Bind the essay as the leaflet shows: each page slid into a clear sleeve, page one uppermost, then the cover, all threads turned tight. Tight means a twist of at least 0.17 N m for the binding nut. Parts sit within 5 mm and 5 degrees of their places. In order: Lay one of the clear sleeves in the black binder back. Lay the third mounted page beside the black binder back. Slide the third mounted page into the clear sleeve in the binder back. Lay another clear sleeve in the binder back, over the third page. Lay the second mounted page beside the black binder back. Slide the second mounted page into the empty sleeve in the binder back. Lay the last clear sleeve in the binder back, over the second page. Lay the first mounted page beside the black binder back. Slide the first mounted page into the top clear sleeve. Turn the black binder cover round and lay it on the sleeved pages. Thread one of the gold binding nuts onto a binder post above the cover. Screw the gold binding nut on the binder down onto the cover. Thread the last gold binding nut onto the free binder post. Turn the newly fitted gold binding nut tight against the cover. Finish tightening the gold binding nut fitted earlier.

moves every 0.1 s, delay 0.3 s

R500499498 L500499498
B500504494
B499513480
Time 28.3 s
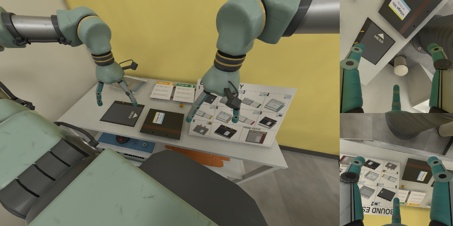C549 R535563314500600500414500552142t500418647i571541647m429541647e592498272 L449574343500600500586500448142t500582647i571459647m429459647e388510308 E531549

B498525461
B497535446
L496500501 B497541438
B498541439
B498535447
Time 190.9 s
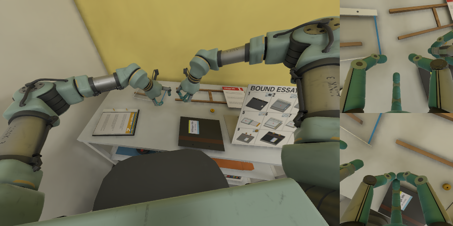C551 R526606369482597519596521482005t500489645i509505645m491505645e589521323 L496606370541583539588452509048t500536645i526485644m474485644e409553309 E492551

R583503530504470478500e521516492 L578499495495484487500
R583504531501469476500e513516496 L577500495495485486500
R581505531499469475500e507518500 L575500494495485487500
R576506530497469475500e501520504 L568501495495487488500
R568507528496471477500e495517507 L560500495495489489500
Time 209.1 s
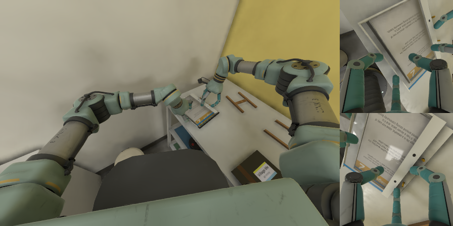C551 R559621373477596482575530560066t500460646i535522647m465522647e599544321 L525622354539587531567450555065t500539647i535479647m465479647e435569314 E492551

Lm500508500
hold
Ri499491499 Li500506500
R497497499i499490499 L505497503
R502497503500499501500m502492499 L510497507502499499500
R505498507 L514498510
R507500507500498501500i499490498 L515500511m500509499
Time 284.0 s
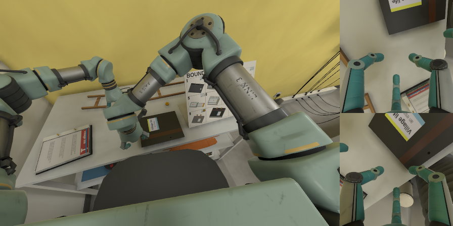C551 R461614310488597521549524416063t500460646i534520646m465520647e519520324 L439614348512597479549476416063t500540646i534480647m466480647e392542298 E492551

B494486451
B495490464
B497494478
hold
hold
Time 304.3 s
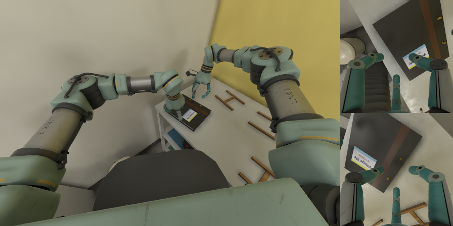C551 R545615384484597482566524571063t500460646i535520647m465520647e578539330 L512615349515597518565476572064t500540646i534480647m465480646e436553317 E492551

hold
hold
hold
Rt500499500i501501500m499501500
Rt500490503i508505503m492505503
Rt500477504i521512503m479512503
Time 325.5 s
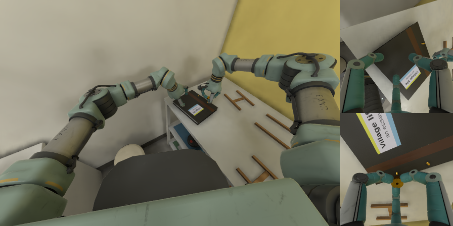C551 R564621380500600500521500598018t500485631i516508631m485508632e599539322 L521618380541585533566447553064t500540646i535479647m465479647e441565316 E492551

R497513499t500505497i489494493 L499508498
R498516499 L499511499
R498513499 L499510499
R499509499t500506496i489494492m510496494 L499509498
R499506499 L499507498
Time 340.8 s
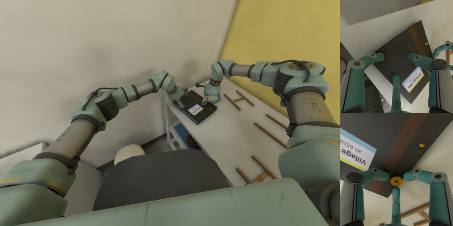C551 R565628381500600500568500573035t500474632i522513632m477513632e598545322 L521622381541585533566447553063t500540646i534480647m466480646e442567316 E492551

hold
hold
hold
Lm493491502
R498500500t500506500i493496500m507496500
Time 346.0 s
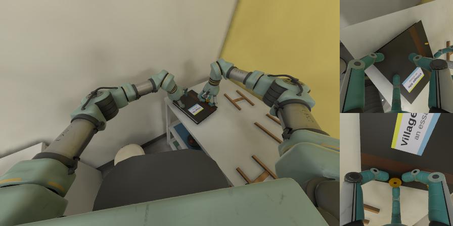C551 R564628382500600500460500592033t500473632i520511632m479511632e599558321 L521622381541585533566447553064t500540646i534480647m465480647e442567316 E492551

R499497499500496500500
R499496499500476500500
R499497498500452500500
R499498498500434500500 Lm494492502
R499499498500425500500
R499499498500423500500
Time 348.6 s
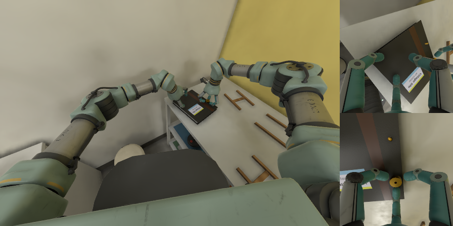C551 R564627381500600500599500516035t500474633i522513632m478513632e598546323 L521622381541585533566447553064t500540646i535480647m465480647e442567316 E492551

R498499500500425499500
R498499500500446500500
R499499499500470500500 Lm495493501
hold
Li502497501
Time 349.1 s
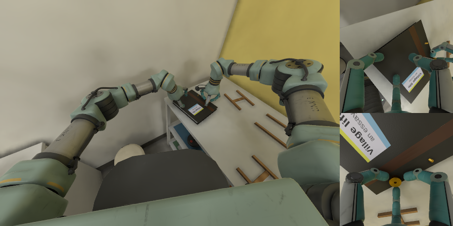C551 R564627382500600500533500594035t500474633i522513632m478513632e597544323 L521622380542585533566447553064t500540646i535480647m465480647e442567316 E492551

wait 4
R500499500
R500500500 Lm496493502
hold
hold
Li502496501
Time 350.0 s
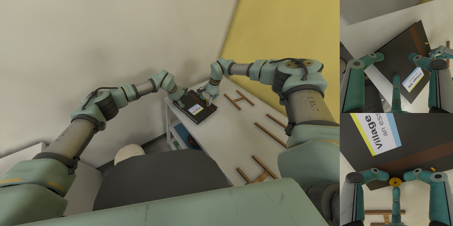C551 R564627382500600500517500599035t500474633i522513632m478513632e597544323 L521622380541585533566447553064t500540646i535480647m465480646e442567316 E492551

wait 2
Rt500506500i493496500m507496500
R499499499500500499500i491495500m509495500 Li501496501
Ri496498500m504498500 Lm495493501
R499499499500504499500t500498500i496498500m504498500
R500498499500524500500t500503498i495497497m505497497
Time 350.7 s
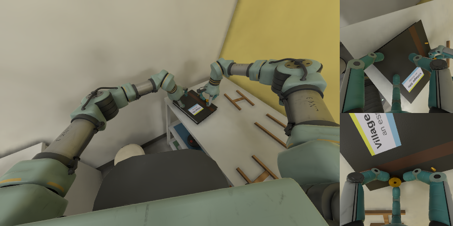C551 R564628382500600500517500599029t500477633i519511632m481511632e596544324 L521622380542585533566447553064t500540646i535480647m465480647e442567316 E492551

R500499499500548500500t500510494i487492490m514492490 Lm496493501
R500499498500567500500t500515491i483490485m518490485
R500498498500575500500t500513492i484491487m516490486
R500497498501577500500t500513491i483490486m516488485
R499497498501578500500t500514491 Li501496500
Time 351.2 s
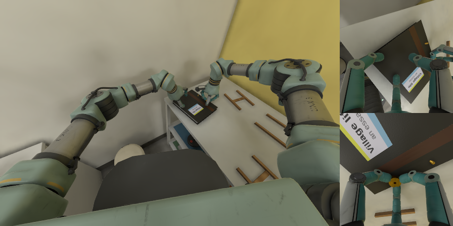C551 R564628382501600500546500589017t500480631i513507630m487509631e596544324 L521622380541585533566447553064t500540646i535480647m465480647e442567316 E492551

R499497498501578500500t500513491
R498497498501579500500t500513492i484490487m515488486
R498497498501579500500t500512493i485491488
R498497498500579499500
R498498498500578499500m514488487
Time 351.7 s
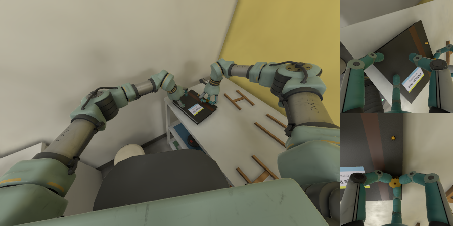C551 R564628381500600500600500502016t500481631i512508630m488509630e597546323 L521622380541585533566447553064t500540646i535480646m465480647e442567316 E492551

R497498498500578499500t500511493i486491489m513488488
R497498499501578500500
R497498499501578500500
R497498499501579500500 Li500497501
R497498500500579500500
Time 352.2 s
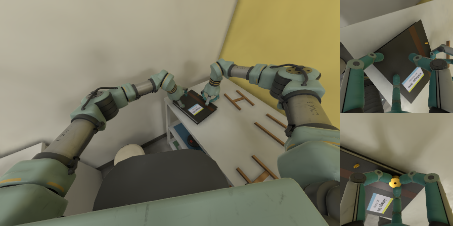C551 R564628380501600500547499412016t500481631i513508630m488509631e598549322 L521622380542585533566447553064t500540646i535480646m465480646e442567316 E492551

R498498500500579500500
R498498501500578500500
R498498501500578499500e495505501
R498498501500578499500i486492490m512489489
R499498501500578500500
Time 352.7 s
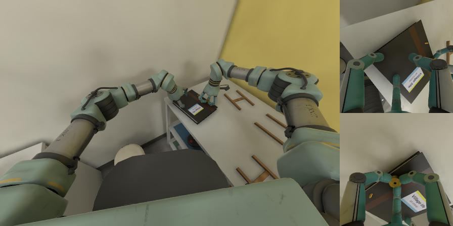C551 R564628380500600500442500418016t500481631i513508630m488509631e599552322 L521622381541585533566447553064t500540646i535480646m465480647e442567316 E492551

R499498501501578500500 Lm497493501
R500498500501579500500
R500498500500579500500
R500498500500579500500
R500498500500574500500
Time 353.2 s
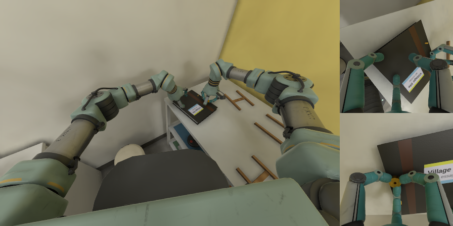C551 R563629381500600500401500514016t500481631i512508630m488509631e599555322 L521622380541585533566447553064t500540646i535480647m465480646e442567316 E492551

R500498499500554500500
R500498499500530500500
Rt500509494i489493492m510489491
Rt500510493i488492491m511489490
Rt500510494i489493492m510489491
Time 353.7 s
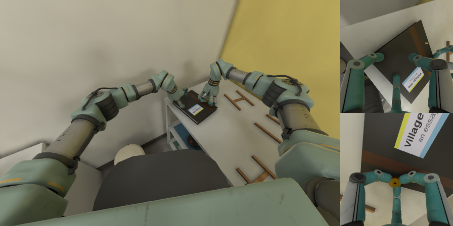C551 R564629382500600500456500590016t500481631i512508630m487508631e598559321 L521622380541585533566447553064t500540646i535480646m465480646e442567316 E492551

Rt500511493i488492491m512489489
Rt500506497i494496496m507494495 Lm498493501
Rt500499500i499500500m501500500
Rt500498500i501501500m499501500
Rt500497500i502501500m498501500 Li500496501
Rt500497499i503501499m497501499
Rt500495500i507504500m493503500
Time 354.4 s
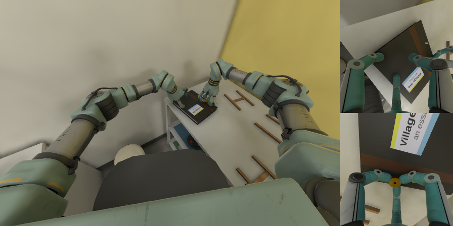C551 R564629382500600500461501592019t500479632i513508631m486509632e598559321 L521622380541585533566447553064t500540646i535480647m465480646e442567316 E492551

Rt500497501i508504501m493503501
hold
Ri503501501
Ri501500501 Lm498493502
R499498499
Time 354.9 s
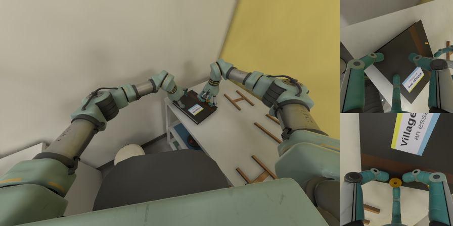C551 R564629382500600500461501592033t500474632i520512631m479512632e598559321 L521622381541585533566447553064t500540646i535480647m465480646e442567316 E492551

R499496499
R499496499500487500500
R499496499500464500500
R499498499500442500500 Lm498492501
R499498498500428500500
R499499498500424500500
R499498498500422500500
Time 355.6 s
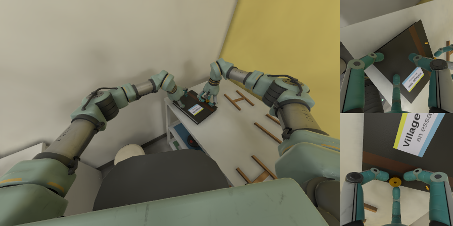C551 R564628382500600500449501586035t500474632i522513632m478513632e599558321 L521622380541585533566447553064t500540646i535480647m465480647e442567316 E492551

R499499498500422500500
R499498498500422500500
R499499498499422500500
R500499498499422500500 Lm498492500
R500499498500422500500
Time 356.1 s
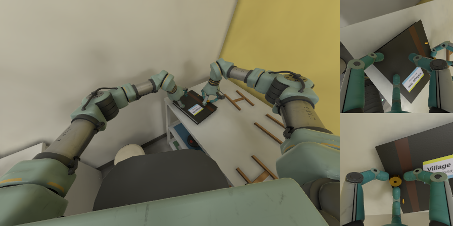C551 R563628381500600500400500500035t500474632i522513632m478513632e599555322 L521622380541585533566447553064t500540646i535480647m465480647e442567316 E492551

R501499498500422500500
R501498499500422500500 Li500496500
R501498499500422500500
R500499499500421500500 Lm499493501
R500498500500421500500
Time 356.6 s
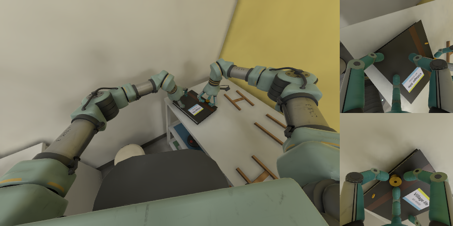C551 R564628381500600500454500411035t500474632i522513632m478513632e599551322 L521622381541585533566447553064t500540646i535480647m465480646e442567316 E492551

R500499500500422500500
R500499500500422500500
R500499500500422500500 Li499496501
R500498500500422500500
R500498500500422500500
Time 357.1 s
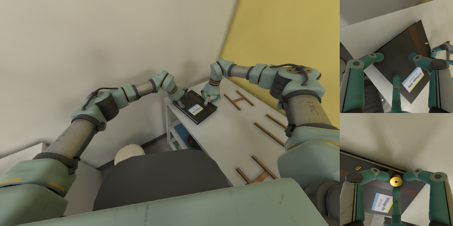C551 R564628381500600500558500419035t500474632i522513632m478513632e598548322 L521622380541585533566447553064t500540646i535480646m465480646e442567316 E492551

R500499500499422500500
R499499500499422500500 Lm499493502
R499499500500421500500
R498498500500421500500
R498498500500422500500
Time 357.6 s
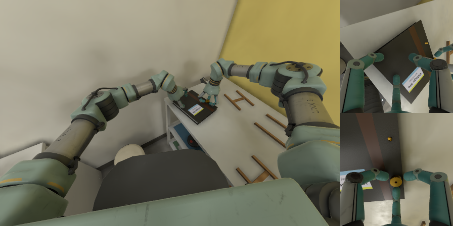C551 R564628381500600500599500515035t500474632i522513632m478513632e598546323 L521622380541585533566447553064t500540646i535480646m465480646e442567316 E492551

R498499500500435500500
R499499500500458500500 Lm499493501
hold
hold
hold
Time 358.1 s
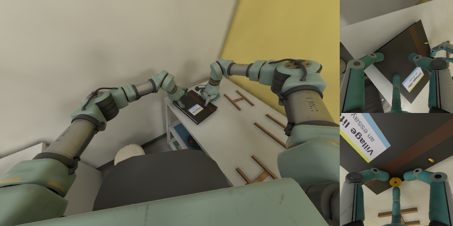C551 R564628382500600500534500594035t500474632i522513632m478513632e596544324 L521622380542585533566447553064t500540646i535480647m465480647e442567316 E492551

hold
R499500499t500504500i497498500m503498500 Li499497501
Rt500508500i493496500m507496500
R500501499t500505498i494496497m506497497
R500500499500504500500t500501500i498499500m502499500
R500499499500524500500t500497501i496498501m503498501
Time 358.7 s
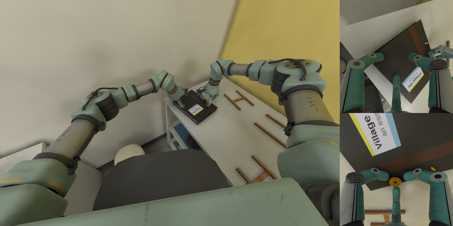C551 R564628382500600500517500598034t500475632i522513633m478513632e596544324 L521622380542585533566447553064t500540646i535480647m465480647e442567316 E492551

R500499499500548500500 Li499496500
R500499499500567500500t500499500i498499500m502499500
R500499498500575500500t500509495i492495493m509495493 Lm499493500
R500499498500577500500t500515491i484491486m516490486
R499498497500578499500t500518489i480489482m520486481
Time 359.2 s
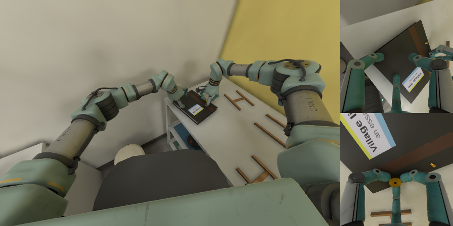C551 R564628382500600500537500593023t500477633i515509633m484509633e596545324 L521622380541585533566447553064t500540646i535480647m465480647e442567316 E492551

R499497498500578499500t500516490i482489484m518486483
R499497498501579499500i483489485m517486485
R498497498501579500500t500515491i484489486
R498497498501579500500t500514491m516487486
R497497498501578500500i485489487m515487486 Li499497501m500494501
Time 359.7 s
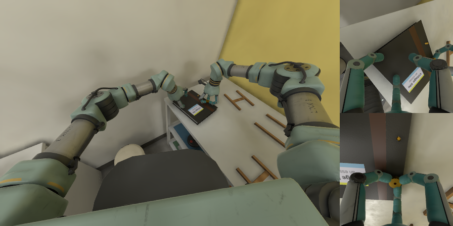C551 R564629381500600499599500512016t500481631i511508630m488510630e597547323 L521622380541585533566447553064t500540646i535480646m465480646e442567316 E492551

R497497498500578499500t500513492i486489488m515487487
R497497499500578499500
R497497499500578499500i486490488m514488488 Lm500494502
R496497500501578500500
R497497500501578500500
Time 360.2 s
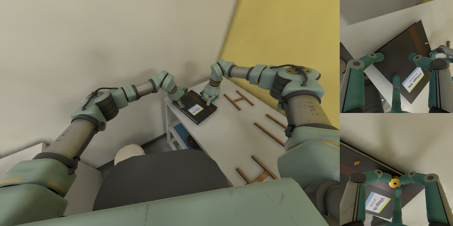C551 R564629381500600500555500417017t500481631i512508630m488510630e598549322 L521622380541585533566447553064t500540646i535480646m465480646e442567316 E492551

R497497500501578500500
R497497501500578500500t500512492i487490489m513488489e496505501
R498497501500578500500
R498497501500579500500m512488489
R499497501500579500500
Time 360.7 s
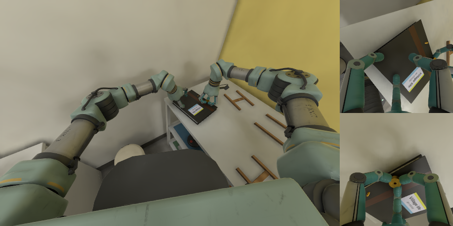C551 R564629381500600500451500413017t500481631i512508630m488510631e599552322 L521622380541585533566447553064t500540646i535480647m466480647e442567316 E492551

R499497501500579500500
R500497501500578500500 Lm500493500
R500497500500578500500
R500497500500578500500 Li499496500
R501497500500574500500
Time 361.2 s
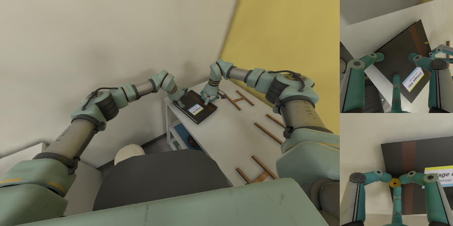C551 R563629381500600500400500504017t500480631i512508631m488510631e599555322 L521622380542585533566447553064t500540646i535480647m465480647e442567316 E492551

R501497499500554500500 Lm500493501
R500497499500531500500i488491490
hold
hold
hold
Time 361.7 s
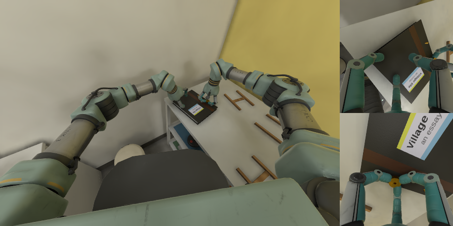C551 R564629382500600500452500588017t500480631i512508631m488510631e598559321 L521622380541585533566447553064t500540646i534480646m465480646e442567316 E492551

Rt500509494i492493494m508491494
Rt500505497i496496497m504495497
Rt500501500i499500500m501500500
Rt500499500i501501500m499501500
Rt500498499i502501499m498501499 Lm500492501
Rt500497499i503501499m497501499
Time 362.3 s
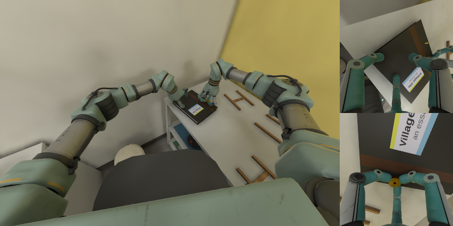C551 R564629382500600500461500592018t500480632i512508631m487510631e598559321 L521622380542585533566447553063t500540646i534480646m465480646e442567316 E492551

Rt500494501i508504500m493503500
Rt500495501m493502501
Rt500498501i506503501 Li500495501
Rt500501500i503501501 Lm500492502
hold
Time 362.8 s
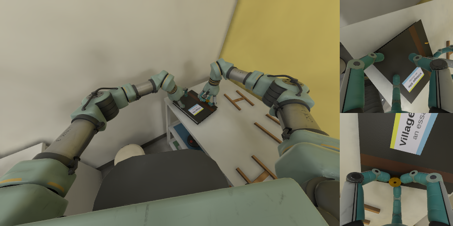C551 R564628382500600500461500592027t500476632i516510631m483512631e598559321 L521622380542585533566447553064t500540646i534480646m465480646e442567316 E492551

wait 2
R500498499 Lm499492501
R500496499
R499495499500487499500
R499496499500463500500
R498498498500441500500 Lm498492500
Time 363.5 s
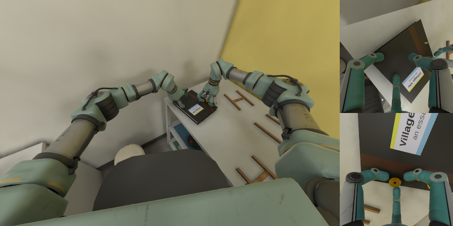C551 R564628382500600500461500592035t500474632i522513632m478513632e598559321 L521622380542585533566447553063t500540646i535480647m466480647e442567316 E492551

R498499498500428500500
R499498498500424500500
R499498498500422500500 Lm499493501
R499498498500422500500
R499499498500422500500
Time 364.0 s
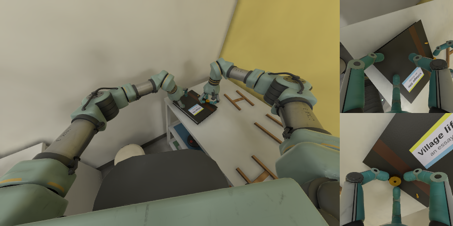C551 R563628382500600500415500552035t500474632i522513632m478513632e599556321 L521622380542585533566447553064t500540646i534480647m465480646e442567316 E492551

R500499497500422500500
R500499498500421500500
R501499498500421500500
R500499498500422500500
R500498499500422500500
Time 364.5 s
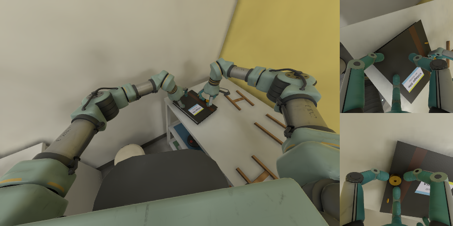C551 R563628381500600500414500448035t500474632i522513632m478513632e599553322 L521622380541585533566447553064t500540646i534480647m465480646e442567316 E492551

R500498499500422500500
R501498499500422500500
R501498500500422500500
R501499499500422499500 Li501496500
R500499500500421500500
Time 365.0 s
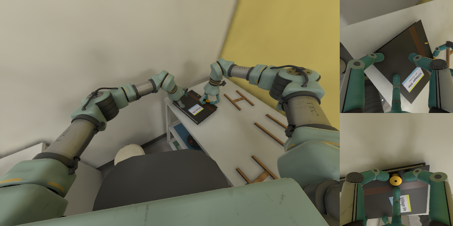C551 R564628381500600500507500400035t500474632i522513632m478513632e599550322 L521622380541585533566447553064t500540646i534480647m465480646e442567316 E492551

R500499500500421500500
R500499500499421500500 Li501496501
R500499501500422500500
R500498501500422500500
R499498501500422500500
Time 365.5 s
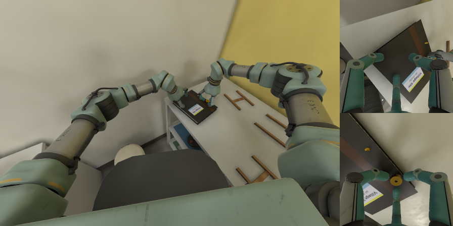C551 R564628381500600500592500461035t500474632i522513632m478513632e598547323 L521622380542585533566447553064t500540646i535480646m466480646e442567316 E492551

R499498500500422500500
R498499500500422500500
R498499500500422500500
R498499499500434500500 Lm498493501
R498498500500458500500
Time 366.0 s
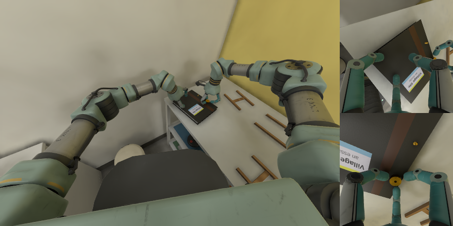C551 R564627382500600500576500564035t500474632i522513632m478513632e597545323 L521622380542585533566447553064t500540646i535480646m466480646e442567316 E492551

R499498499 Lm498493502
hold
hold
hold
R500502499t500505500i497498500m503498500
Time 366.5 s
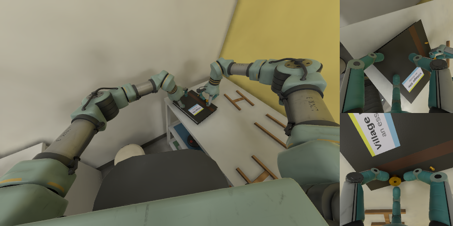C551 R564627382500600500518500598035t500474632i522513632m478513632e596544324 L521622380542585533566447553063t500540646i535480646m466480647e442567316 E492551

R500504499t500512500i490494500m510494500 Lm497493501
hold
R499501500500503500500t500503498i495497497m504497497
R500499500500521499500t500506493i491495491m509494491
R500500500500543499500t500513489i484490484m517490484
R500499499500561500500t500514490i483490485m517489485
